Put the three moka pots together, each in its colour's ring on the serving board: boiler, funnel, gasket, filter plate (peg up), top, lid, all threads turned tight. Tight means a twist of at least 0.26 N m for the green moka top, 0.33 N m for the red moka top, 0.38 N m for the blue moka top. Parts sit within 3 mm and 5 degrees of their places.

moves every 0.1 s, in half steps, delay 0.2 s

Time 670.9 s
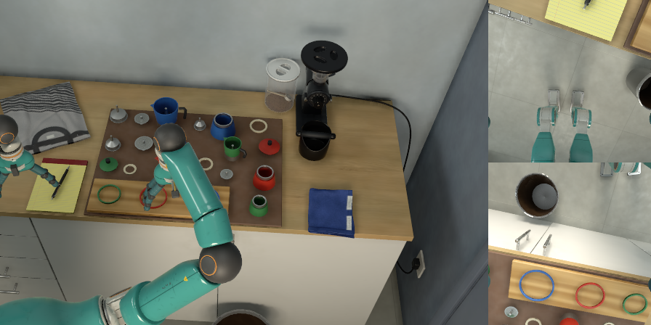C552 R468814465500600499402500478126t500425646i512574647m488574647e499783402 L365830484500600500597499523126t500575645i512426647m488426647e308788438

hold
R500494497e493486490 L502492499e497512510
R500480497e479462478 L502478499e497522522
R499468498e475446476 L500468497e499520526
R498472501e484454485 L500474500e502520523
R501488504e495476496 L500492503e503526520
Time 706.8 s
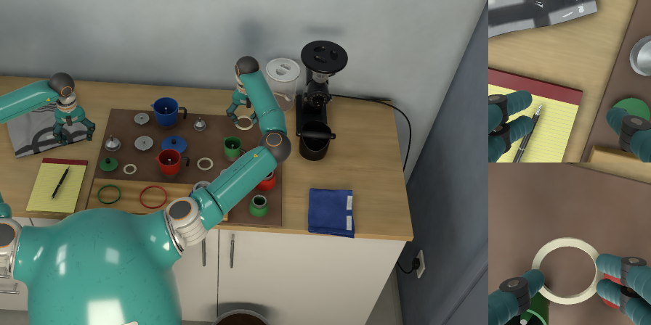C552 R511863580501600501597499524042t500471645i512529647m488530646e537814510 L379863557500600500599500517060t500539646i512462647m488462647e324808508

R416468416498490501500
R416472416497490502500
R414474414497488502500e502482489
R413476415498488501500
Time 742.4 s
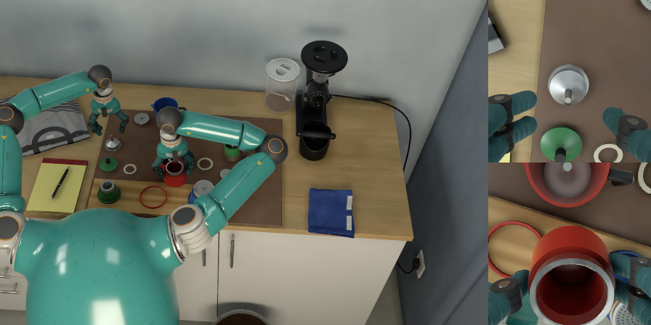C552 R461861522501600500595499532057t500463645i512536646m488537647e533820513 L404867571500600500600500506053t500536645i512465647m488466646e349807522

R500498500
R496500498 L500504500
R475512489 L498528501
R450524480498500501500 L497552500
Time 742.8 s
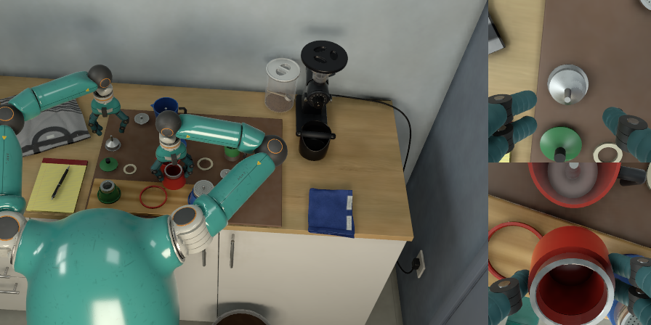C552 R461863521500600500595500532057t500463645i512536646m488537647e533821513 L404867571500600500600500506053t500536645i512465647m488466646e349807522

R441528477 L496556501
R443528477 L498548501
R456528480 L502538499
R469526485 L502528499
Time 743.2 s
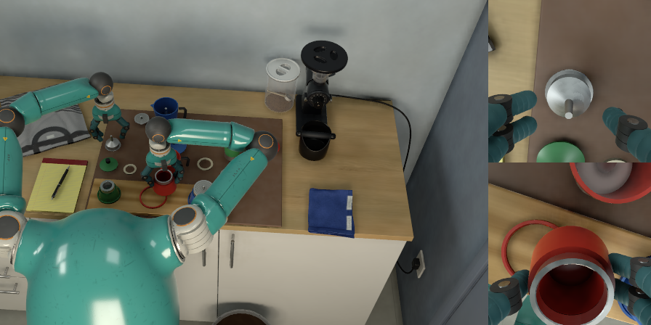C552 R452867518500600499595500532057t500463645i512536646m488537647e525824520 L404876572500600500600500506053t500536645i512465647m488466646e348811523

R484524492 L500520500
R492524496 L500516500
R497520500 L500508500
R500514500
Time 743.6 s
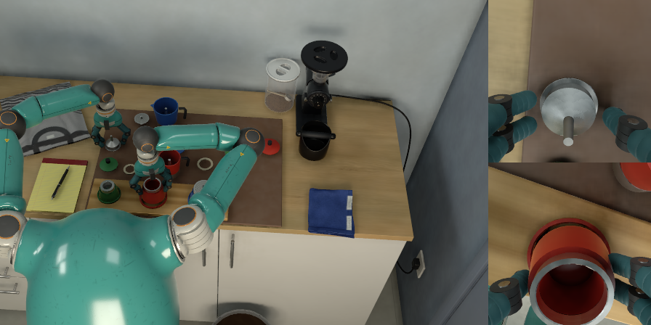C552 R444873514500600500595500532057t500463645i512536646m488537647e517827525 L404883571500600500600500506053t500536645i512465647m488466646e348815524

hold
R500502500
hold
hold
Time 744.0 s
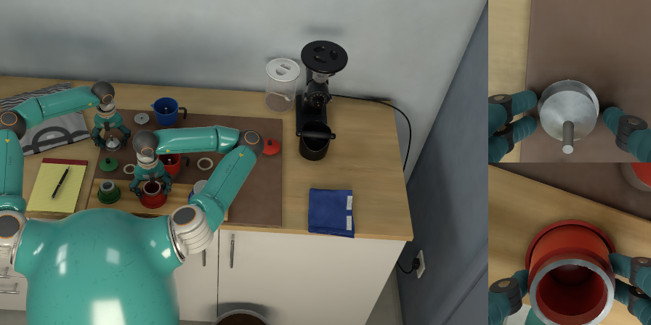C552 R444876514500600500595500532057t500463645i512536646m488537647e517829525 L404884571500600500600500506053t500536645i512465647m488466646e348815524

R500500500
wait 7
R500502500500502500500t500513498i500490499m500491499 Lt500495500i500505500m500505500
Rt500504500i500497500m500497500 L500500500500502500500t500488500i500512500m500512500
R500502500500502500500t500499500i500501500m500501500 Lt500488500i500512500
Rt500498500i500502500m500502500 Lt500498499i500502499m500502500
Rt500497500i500503500m500503500 Lt500495498i500504498m500503499
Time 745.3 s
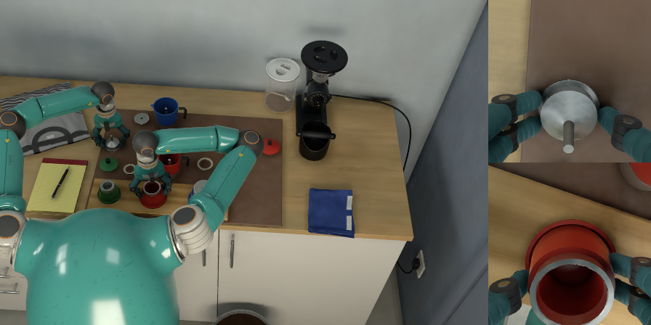C552 R444876514500600500595500531058t500462646i512537647m488537647e517829525 L404884571500600500600500505040t500529646i512472647m488472646e348815524

R500496500t500496500i500504500m500504500 Lt500489496i500508497m500506498
R500464500500500503500t500495500i500505500m500505500 Lt500487496i500510497m500509497
R501428504499502506500t500497500i500503500m500503500 Lt500488497m500508498
R500412517498516521500 Lt500488497i500511498m500509498
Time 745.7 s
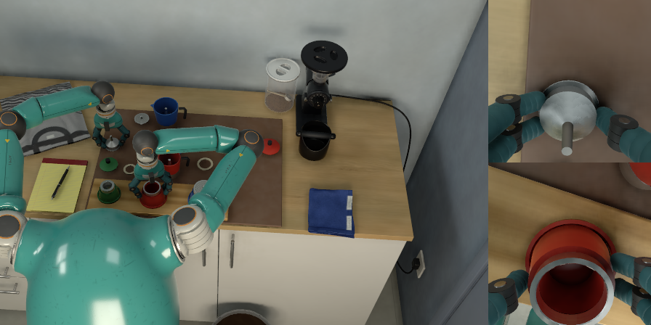C552 R444875514500600499595500531065t500458646i512541647m488541647e517829525 L404884571500600500600500505037t500527645i512473646m488473646e348815524

R500414530493534538500 L499494498502502499500
R501430539489542545500 L498464494502504489500
R499440543485544551500 L495428489501506477500
R498446541481544551500 L485412479505514459500
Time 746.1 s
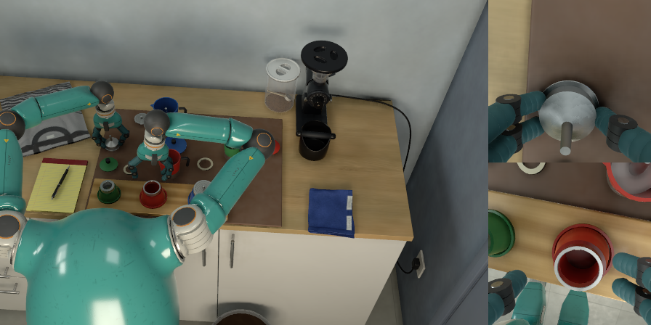C552 R443857519479598498597521514070t500456646i512543647m488543647e525822520 L404883571501600500600499504037t500527645i512473647m488473646e347815524

R497448540477540549500e557506443 L478414469509522444500
R496450542472538550500 L474414465510526436500
R496452542468536548500 L474414465514526435500
R498458541466534548500 L477418465517524435500
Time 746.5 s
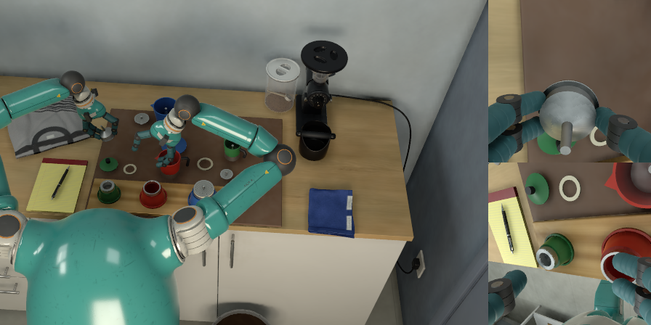C552 R442843529439579495577558473070t500456646i512543647m488543647e541824504 L400861565540591503591460488037t500527645i512473647m488473646e321813514

R495462541462532550500 L478420467519522434500e414534434
R495464541460526550500 L478424467521518435500
R496464542457522549500 L478428467524516435500
R495466541456518548500 L478434467525514437500
